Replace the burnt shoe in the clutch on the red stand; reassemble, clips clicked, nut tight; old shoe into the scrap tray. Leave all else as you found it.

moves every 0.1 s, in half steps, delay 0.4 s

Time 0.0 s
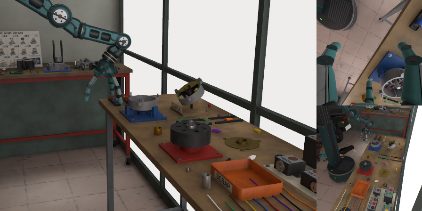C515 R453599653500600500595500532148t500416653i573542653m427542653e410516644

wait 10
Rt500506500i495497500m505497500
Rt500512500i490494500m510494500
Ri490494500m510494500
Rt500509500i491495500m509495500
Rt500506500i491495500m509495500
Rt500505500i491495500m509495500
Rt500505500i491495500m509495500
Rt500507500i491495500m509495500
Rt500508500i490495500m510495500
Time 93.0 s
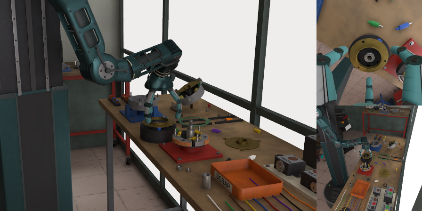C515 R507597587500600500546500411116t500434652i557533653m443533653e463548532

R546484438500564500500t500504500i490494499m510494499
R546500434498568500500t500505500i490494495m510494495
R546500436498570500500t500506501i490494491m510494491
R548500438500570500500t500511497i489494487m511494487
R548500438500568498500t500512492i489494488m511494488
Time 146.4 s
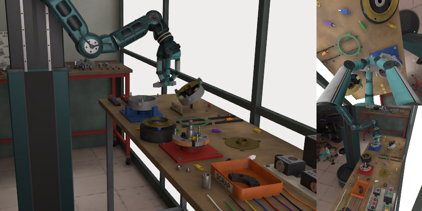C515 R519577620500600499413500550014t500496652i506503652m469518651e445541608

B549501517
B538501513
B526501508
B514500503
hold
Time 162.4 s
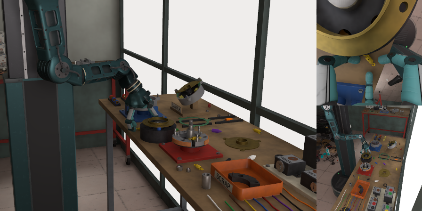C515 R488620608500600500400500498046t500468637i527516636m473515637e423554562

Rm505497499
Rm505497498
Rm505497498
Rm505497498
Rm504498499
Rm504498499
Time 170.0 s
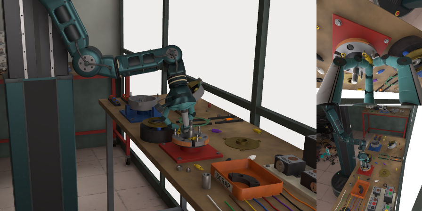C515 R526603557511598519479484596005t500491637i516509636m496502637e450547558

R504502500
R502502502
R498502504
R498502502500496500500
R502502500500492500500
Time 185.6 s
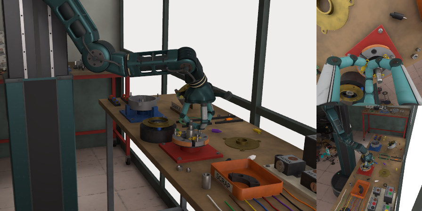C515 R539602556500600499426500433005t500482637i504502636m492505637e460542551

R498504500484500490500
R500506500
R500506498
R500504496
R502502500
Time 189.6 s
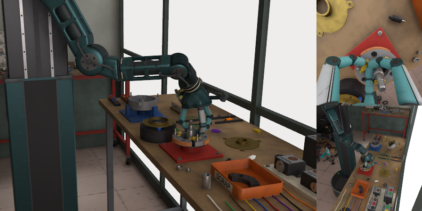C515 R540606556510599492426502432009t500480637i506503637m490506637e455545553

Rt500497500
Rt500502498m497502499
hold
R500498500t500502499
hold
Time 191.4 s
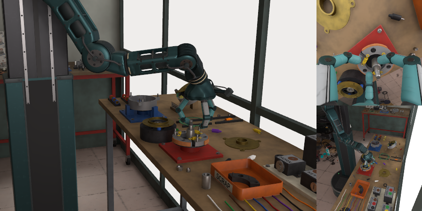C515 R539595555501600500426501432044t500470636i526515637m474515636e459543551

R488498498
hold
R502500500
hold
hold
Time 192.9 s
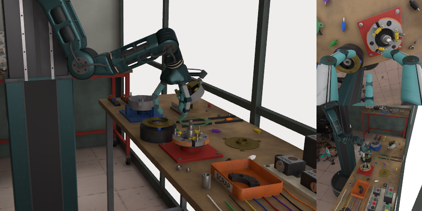C515 R517588570501600500470500404094t500445653i548528652m452528653e448548555

R470528546500456502500
R484536526500474502500
R494528510
R498512502502498500500
hold
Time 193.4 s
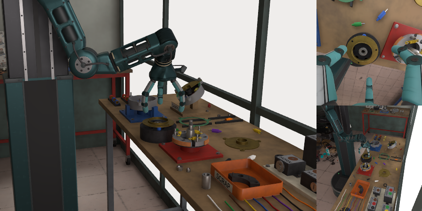C515 R508590585501600500519499402122t500431653i560535653m440535653e448548560

hold
R500520500
R500540500498500500500
R498542498
R498528500
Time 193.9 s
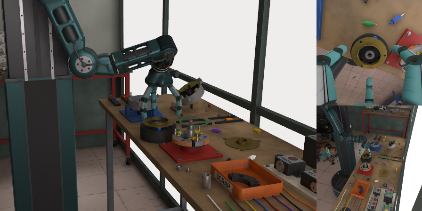C515 R507595587500600501526500403122t500431653i560535653m440535653e447549560

R500514500
hold
hold
hold
Rt500507500i496498500m504498500
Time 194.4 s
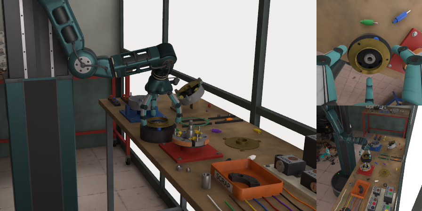C515 R507602587500600500526500403122t500431653i560535653m440535653e446549560

hold
Ri496498500
Ri496498500m504498500
Ri496497500m504498500
Ri496497500m504498500
Rt500502500i496497500m504498500
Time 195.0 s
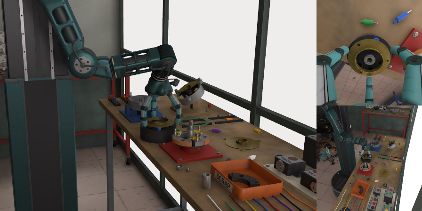C515 R507602587500600500526500403111t500437653i556532652m444532653e446549560

Rt500503500i496497500m504498500
Rt500503500i495497500m500500499
Rt500501500i497498500m503498500
Rt500505500i493496500m508496500
hold
Rt500507500i492495500m509495500
Rt500507500i491495500m509495500
Rt500507500i489494500m510494500
Rt500506499i488493499m511493499
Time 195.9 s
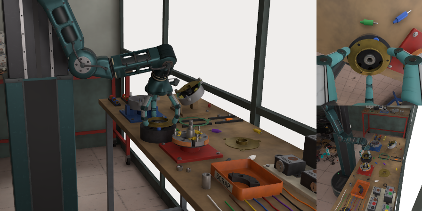C515 R507602587500600500526500403098t500441653i548528652m450529652e446549560

Rt500506500i487492499m513493499
Ri486492499m514492499
Rt500508499i484491498m515491498
Ri483490498m517490498
Rt500510499i482489497m518490498
Ri480489497m519489498
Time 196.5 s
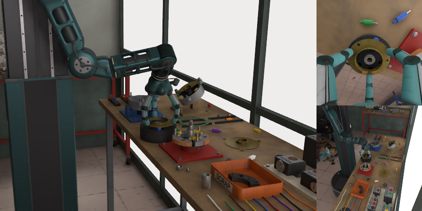C515 R507602587500600499526499403092t500447652i547527653m452528652e446549560

Rt500512499i479488497m520488497
Ri478487496m522488497
R498498500t500513499
R498490500
R500480500
R502468500
R504448496500502500500
R506422490500504500500
R522424470500510500500
R544450442500520500500
R560478418500528502500
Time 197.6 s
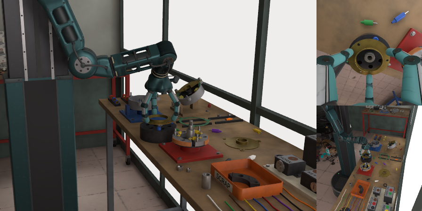C515 R507597587500600500526500403092t500447653i547527653m452528652e447549560

R568492408500532500500
R570498408500532500500
R566500408500532500500
R560510416500528498500
R550530430498524498500
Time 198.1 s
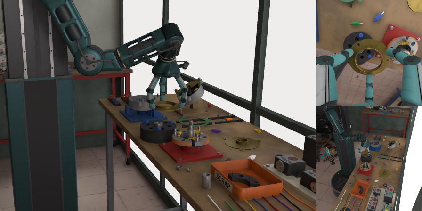C515 R516584574500600500510500401092t500447653i547527653m452528652e456545555

R534546452498516500500
R516550478
R504538496500502498500
R498518502
R498504502
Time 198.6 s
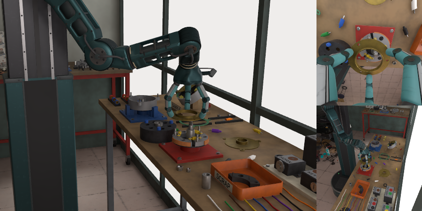C515 R531589553499600500485500401092t500447653i547527653m452528652e465539547

hold
hold
R502502502
R502504504500498500500
R502504504
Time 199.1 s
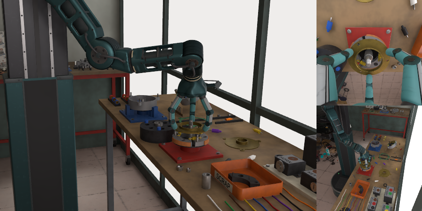C515 R532595552500600500483500401092t500447653i547527653m452528652e465539547

R500504502
hold
R496500500
R498500498
R500500498
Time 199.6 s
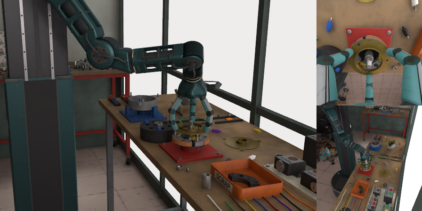C515 R533596552500600500484500401092t500447653i547527653m452528652e465539547

R502500500
R500500502
hold
R498500498
R500500500
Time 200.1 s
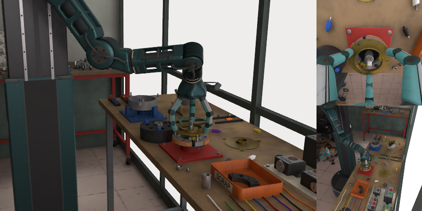C515 R533597552500600500484500401092t500447653i547527653m452528652e465539547

hold
R500504502
R500506500
R500506500
hold
hold
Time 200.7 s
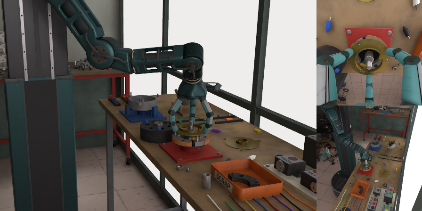C515 R533598552500600500484500401092t500447653i547527653m452528653e465539547

hold
R500502500
R500506500
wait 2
Rt500510499i483491498m517491498
Rt500503500i494497500m506497500
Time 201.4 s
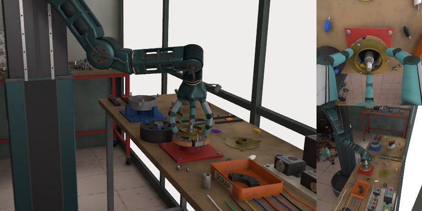C515 R533599552500600500484500401092t500447653i547527653m452528653e465539547

Rt500499500i501500500m499500500
Rt500498500i501501500m499501500
Rt500497500i502501500m498501500
Rt500497500i503502500m497502500
Rt500493500i506503500m494503500
Rt500492500i507504500m491505500
Ri505503500m494504500
Rm498501500
Rm501499500
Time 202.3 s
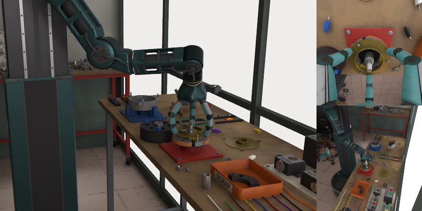C515 R533599552500600500484500401099t500443653i550529653m449529653e465539547

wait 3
R500494500
R498476500
R498456500
R498448500
R500452500
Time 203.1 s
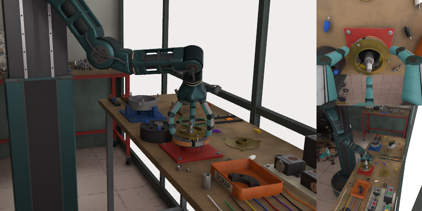C515 R533599552500600500484500401110t500437653i555532653m445532653e465539547

R500470500
R502488500
R500498500
hold
R498500502t500503500i498499500m502499500
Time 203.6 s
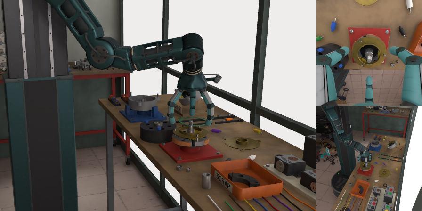C515 R533588552500600500484500401110t500437653i555532653m445532653e465539547

R490500508500508500500t500508500i493496500m507496500
R480500516500516500500t500512500i490494500m510494500
R474500522498518500500i490494500m510494500
R474500524498518500500t500506500i490494500m510494500
R474500522500520500500t500503500i490494497m510494497
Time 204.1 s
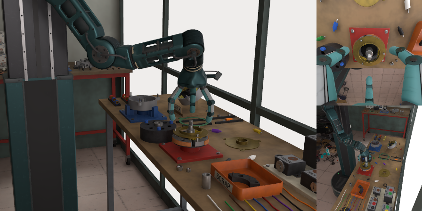C515 R532588553500600500482500402106t500440653i553531653m446531653e464539547

R474500520502520500500t500503500i490494493m510494493
R474500520500520500500t500508498i490494488m510494489
R474500522500520500500t500512492i489494487m511494487
R474500522500520500500t500512489i490494490m510494490
R474500522500520500500t500511487i491495495m509495494
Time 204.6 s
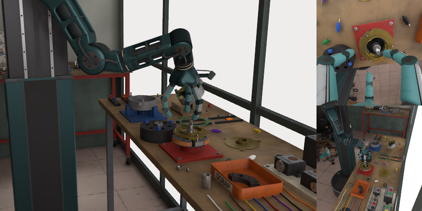C515 R526588558500600500466500406074t500450653i537521650m463522650e456545550

R474500522500520500500t500511491i492495498m508495498
R474500522500520500500i495497499m505497499
R474500520500518500500t500506498i496498500m504497500
R474500520500518500500t500505499
R474502522500520500500t500505499
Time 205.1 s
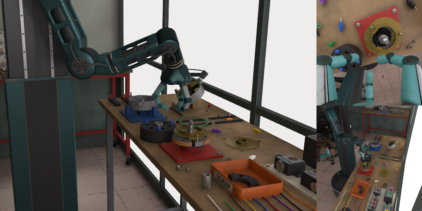C515 R519588564500600500450500414040t500468639i523513637m477513637e447549553

R476504522500520500500t500505500
R476510520500518500500t500503499i498499499m502499499
R476514518500516500500t500505498i494497497m505497497
R480520516500514500500t500500499i498499499m501499499
R484524514500512500500t500500501i501501501m499501501
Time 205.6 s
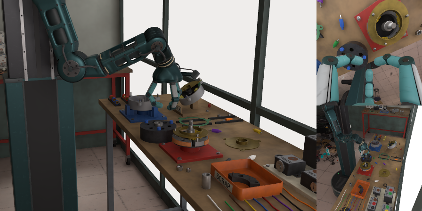C515 R513588570500600499435500424028t500477636i519511637m481511637e439551556

R488530510500510500500
R492532506500506500500
R496534504
R498532502500502500500
R498532500
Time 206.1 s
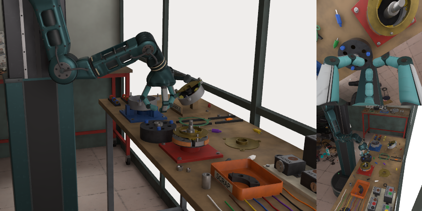C515 R508593573500600499427500432025t500478636i517510636m482510636e431553557

R500530500
R500520500
hold
hold
hold
